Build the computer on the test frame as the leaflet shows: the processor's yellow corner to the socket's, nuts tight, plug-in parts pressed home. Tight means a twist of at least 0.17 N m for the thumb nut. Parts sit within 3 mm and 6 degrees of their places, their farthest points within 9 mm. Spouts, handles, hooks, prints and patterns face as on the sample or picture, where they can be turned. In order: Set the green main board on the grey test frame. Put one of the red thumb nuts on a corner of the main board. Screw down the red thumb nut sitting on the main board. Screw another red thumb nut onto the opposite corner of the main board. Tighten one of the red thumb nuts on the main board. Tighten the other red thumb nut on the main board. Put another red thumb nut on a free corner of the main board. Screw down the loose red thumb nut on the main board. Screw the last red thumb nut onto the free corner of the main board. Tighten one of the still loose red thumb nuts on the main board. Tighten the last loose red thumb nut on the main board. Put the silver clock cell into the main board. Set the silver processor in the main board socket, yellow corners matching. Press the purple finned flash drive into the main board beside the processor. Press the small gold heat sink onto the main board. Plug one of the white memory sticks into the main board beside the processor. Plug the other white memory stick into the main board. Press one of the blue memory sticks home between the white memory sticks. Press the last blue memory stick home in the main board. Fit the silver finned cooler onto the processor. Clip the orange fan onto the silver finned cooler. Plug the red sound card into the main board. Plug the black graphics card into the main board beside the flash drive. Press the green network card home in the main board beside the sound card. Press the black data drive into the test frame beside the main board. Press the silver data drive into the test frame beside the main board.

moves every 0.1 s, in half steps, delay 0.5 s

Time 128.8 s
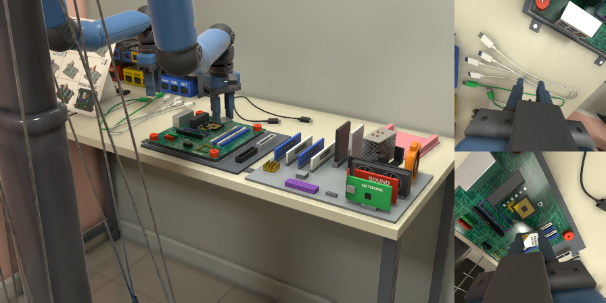C524 R491649643501600500578500563031e473579566 L440644686500600500464500407029e392580622

R500508500
hold
hold
hold
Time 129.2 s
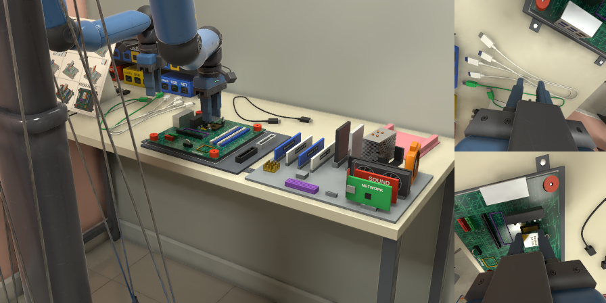C524 R485654651500600500557500582031e473577574 L440644686500600500464500407029e392580622

hold
hold
R500500500
R502502501500502500500
R502504501
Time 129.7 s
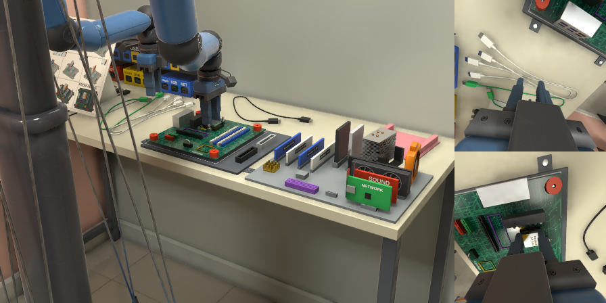C524 R485655651500600500557500582031e473577574 L440644686500600500464500407029e392580622

R500506500
R498508499
R498508499
R500508500
R501506498
R501504498500500500500
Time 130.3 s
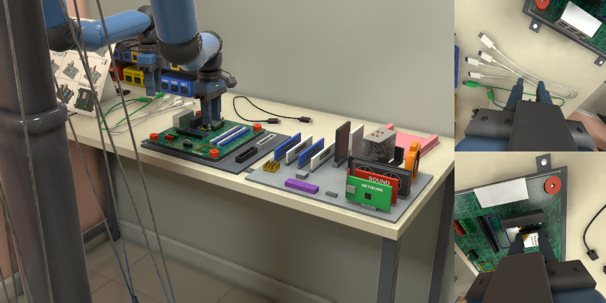C524 R486656651500600500558500582031e473577575 L440644686500600500464500407029e392580622

R501502498
hold
hold
hold
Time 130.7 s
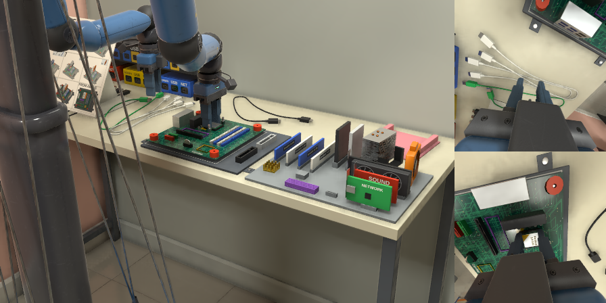C524 R485657651500600500558500582031e473576575 L440644686500600500464500407029e392580622

R501502498500500500510
R501502498500500500506
hold
hold
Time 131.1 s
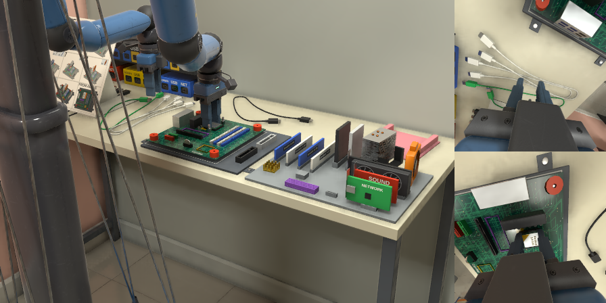C524 R486657651500600500558500582031e473576575 L440644686500600500464500407029e392580622

R500500500
R500494500
R500486500
R500482500
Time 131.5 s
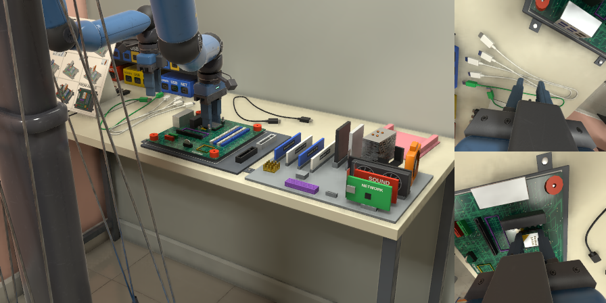C524 R486657651500600500558500582040e473576575 L440644686500600500464500407029e392580622

R500486500
R500492500
hold
hold
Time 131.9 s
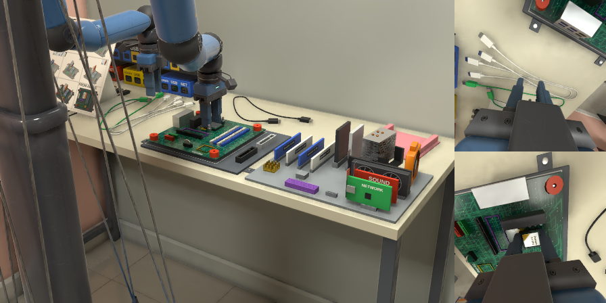C524 R486656651500600500558500582037e473577575 L440644686500600500464500407029e392580622

R502482497500502500540
R506466490500504500540
R521468464500516500540
R538480434500532500540
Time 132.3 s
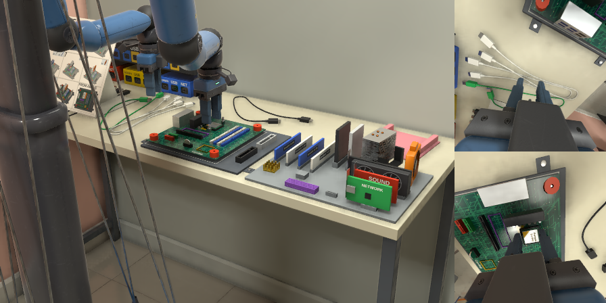C524 R486654651500600500558500582037e473577574 L440644686500600500464500407029e392580622

R552490410500542500540
R561496394498550499532
R566500390498552499500
R566500390500552500500
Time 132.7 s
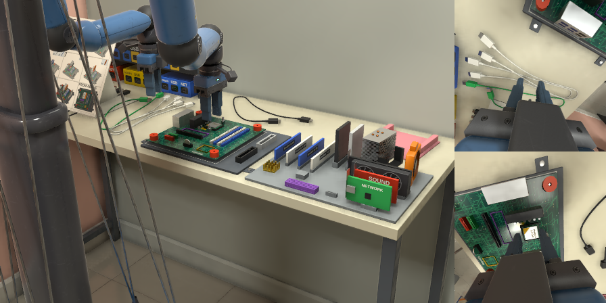C524 R487649649500600500560500580037e473578569 L440644686500600500464500407029e392580622

R566500390500554500500
R566500390498554499500
R566500390498552499500
R567502388498552499500
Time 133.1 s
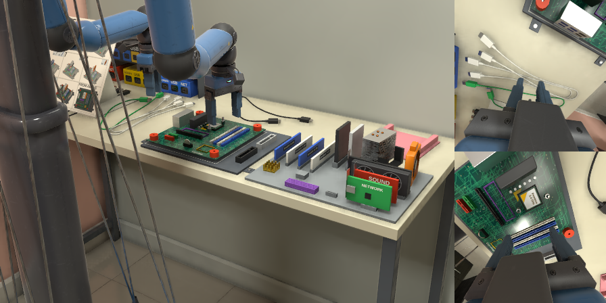C524 R499647628500600500584500555088e471582552 L441644686500600500464500407029e392580622

R566502390498554499500
R567500388498554499500
R567500388498552499500
R565502392497552498500
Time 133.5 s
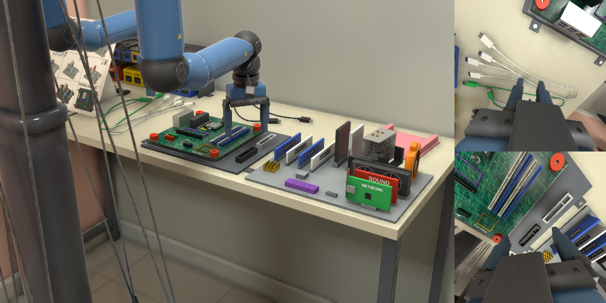C524 R515647601499600500599501512088e464582540 L440644686501600500464500407029e392580622

R560506400497546498500
R552514417498540499500
R534530446498526499500
R518542473498512499500
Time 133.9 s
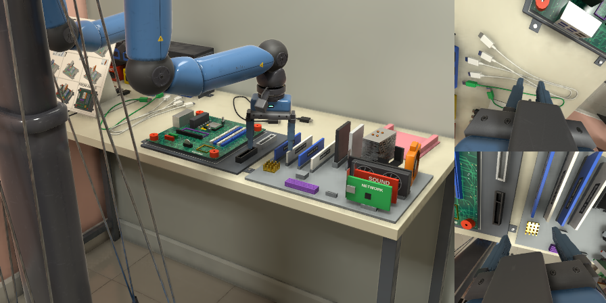C524 R528647579499600501597501476088e459582540 L440644686500600500464500407029e392580622

R508534491
R504516498
hold
R500500500
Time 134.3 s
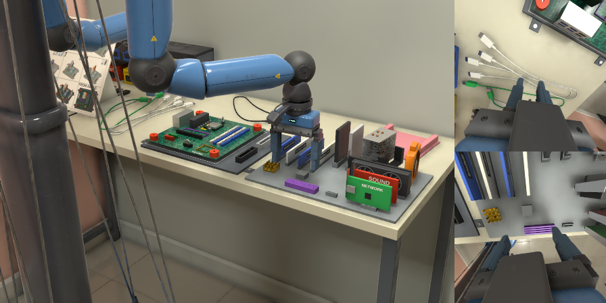C524 R540649560499600501584501446088e463582543 L440644686500600500464500407029e392580622

hold
hold
hold
R500510500500502500500
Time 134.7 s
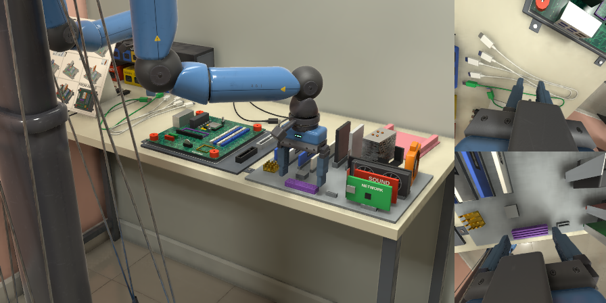C524 R541655557499600500582500443088e464582543 L441644686500600500464500407029e392580622

R499520502501502498500
R499518502
R499514502
R500508500
hold
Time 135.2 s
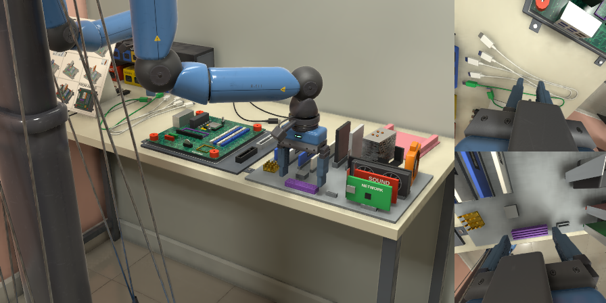C524 R541656557500600500582500443088e464582543 L440644686500600500464500407029e392580622

R500500500
hold
R500500500500500500480
hold
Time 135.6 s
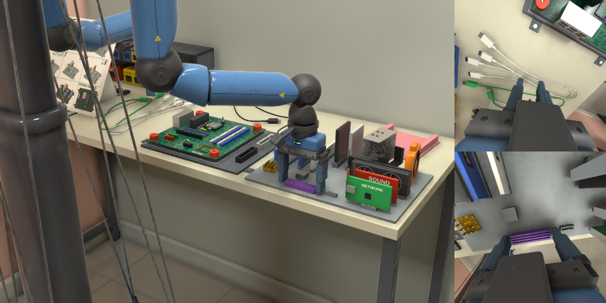C524 R541659558500600500582500443088e464582543 L440644686500600500464500407029e392580622

hold
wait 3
R500496500
R499482502
R494468506
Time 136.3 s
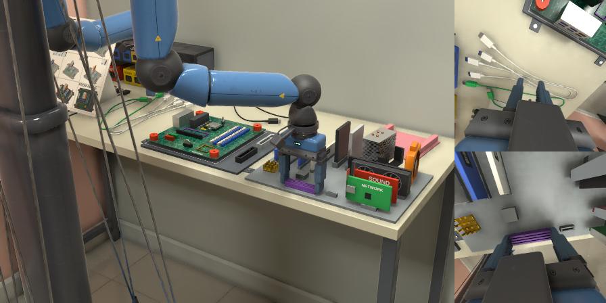C524 R541660558500600500582500443079e464582543 L440644686500600500464500407029e392580622

R478462526
R457466551
R438478575
R427490592
R422496596
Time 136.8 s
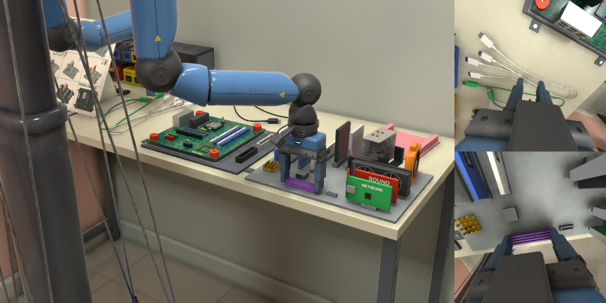C524 R541657558501600500582500443079e463582543 L441644686500600500464500407029e392580622

R421498597
R421498597
R421498597
R421496598
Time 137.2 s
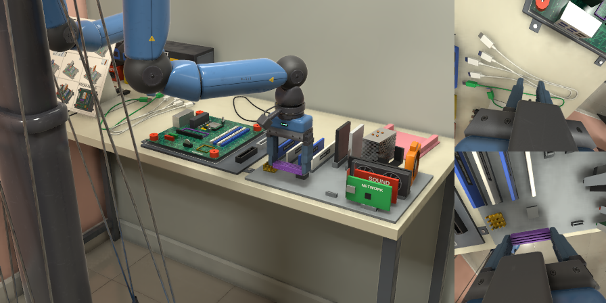C524 R530651571501600500582499443079e457581539 L440644686500600500464500407029e392580622

R421496598
R420496599
R420496599501502503500
R420496599
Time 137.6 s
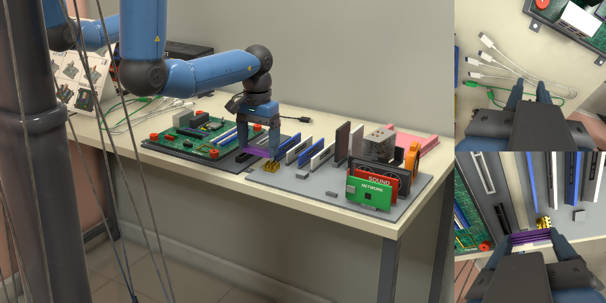C524 R513650593501600499582499443079e460581534 L440644686500600500464500407029e392580622

R423496599
R429498588
R437504577
R458520552
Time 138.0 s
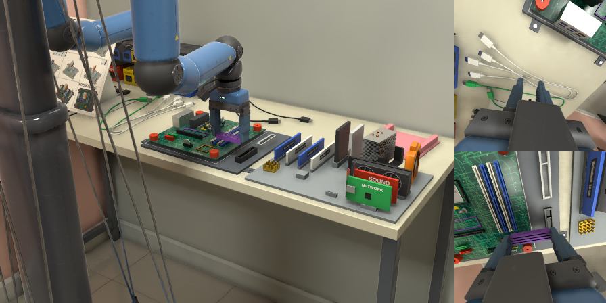C524 R495649614501600500582499443079e467582542 L440644686500600500464500407029e392580622

R479532529
R491526511
R498512503
R500506500
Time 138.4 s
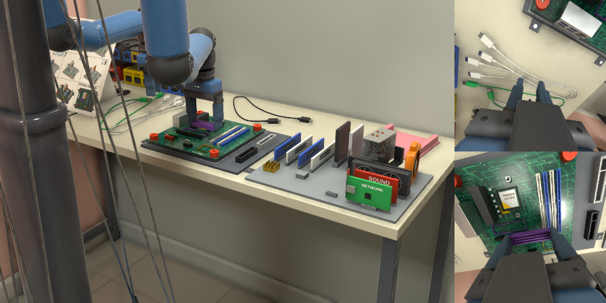C524 R478649634501600499582499442079e469581557 L440644686500600500464500407029e392580622

hold
hold
hold
hold
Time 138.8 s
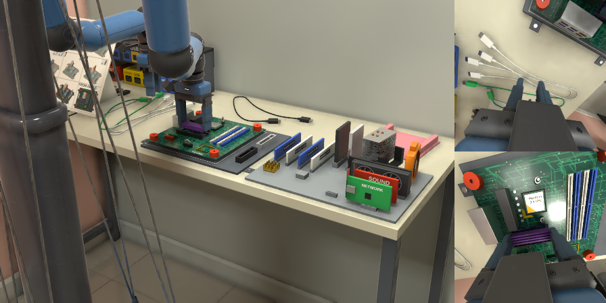C524 R474654640500600500582500442079e469580562 L440644686500600500464500407029e392580622

R499500497500498500500
hold
R498504499
R498506499
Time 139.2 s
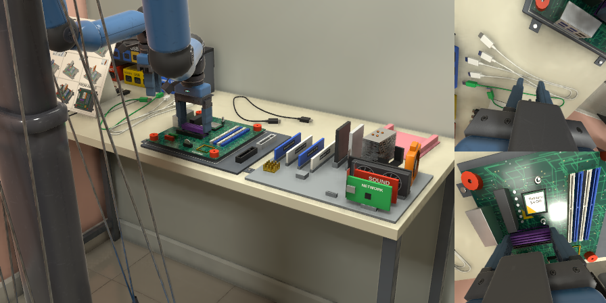C524 R474655640500600500582500442079e469580562 L440644686500600500464500407029e392580622

R500506500
R500508500
R500510500
R499514497
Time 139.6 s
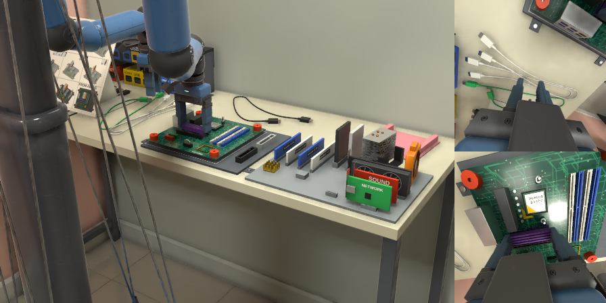C524 R474655640500600500582500443079e469580562 L440644686500600500464500407029e392580622

R500520496
R500526496
R500528496
R500526496
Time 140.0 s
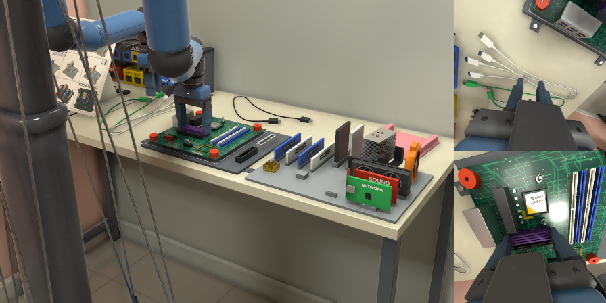C524 R474657640500600500582500443079e469580562 L440644686500600500464500407029e392580622

R500514496
R501502498
R501500498
hold
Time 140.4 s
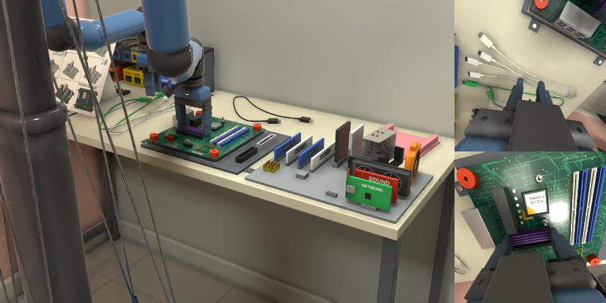C524 R474657640501600500582500443079e469580563 L440644685501600500464500407029e392580622

hold
R500500500499500502510
R500500500499500502506
hold
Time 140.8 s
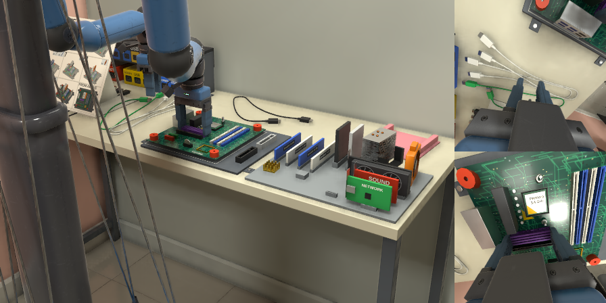C524 R474657640501600500582500443079e469580562 L440644686500600500464500407029e392580622

hold
hold
hold
R498494499
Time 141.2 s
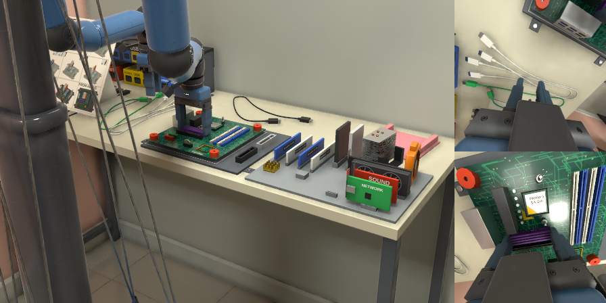C524 R474657640500600500582500443079e469580562 L440644686500600500464500407029e392580622

R498484499
R501478498
R500480500
R500486500
